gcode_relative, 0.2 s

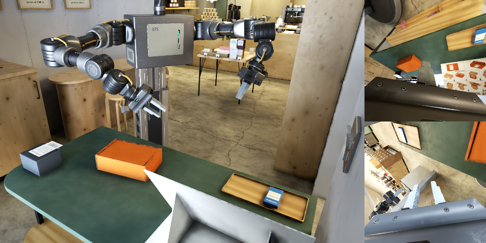R 582 -235 272, 25 76 -60, -52 -42 -74, 30. L 654 104 309, -3 -47 -88, 100 -8 0, 0. Base. Camera 1472 -618 672, -80 43 -42, 47 88 2

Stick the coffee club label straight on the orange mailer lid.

M100 (base) 0.0 0.0 -1.2
